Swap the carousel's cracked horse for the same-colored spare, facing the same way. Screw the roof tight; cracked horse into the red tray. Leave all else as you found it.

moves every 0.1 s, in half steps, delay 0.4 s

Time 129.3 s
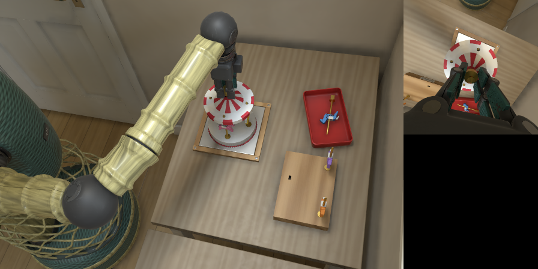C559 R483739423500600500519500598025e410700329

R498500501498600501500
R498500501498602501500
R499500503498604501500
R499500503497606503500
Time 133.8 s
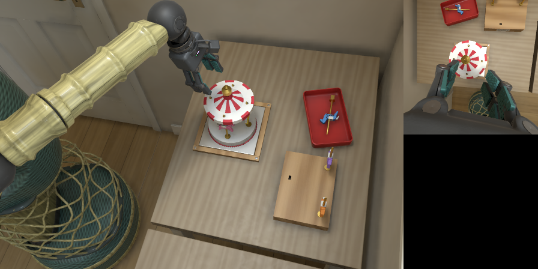C559 R471720419530595502457516411060e374656328

R478484494498480486500
R486490497501488491500
R496496500500494496500
R498500501
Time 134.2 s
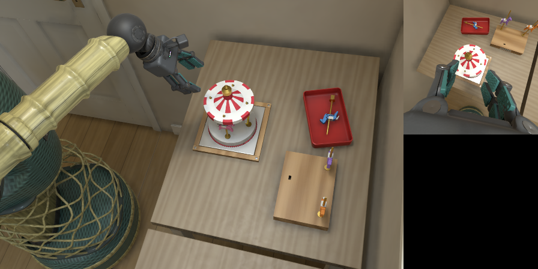C559 R461713416549586511488520403060e362654313

hold
hold
hold
hold
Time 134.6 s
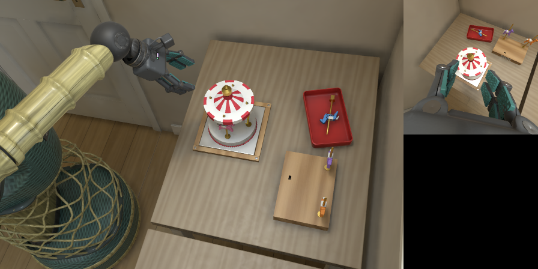C559 R457711415555582517500520402060e358656306

hold
hold
hold
hold
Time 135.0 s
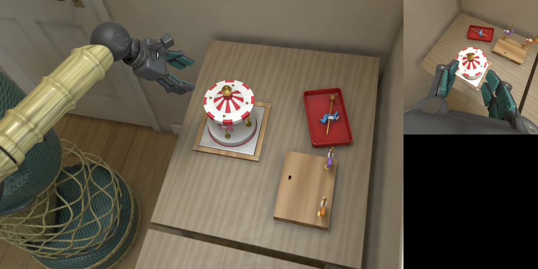C559 R457711415555582516500520402060e358656306

hold
hold
hold
hold
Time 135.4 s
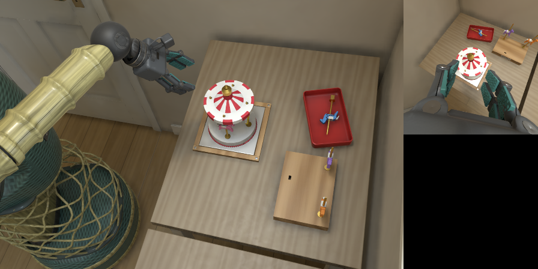C559 R457711415555582516500520402060e358656306

done
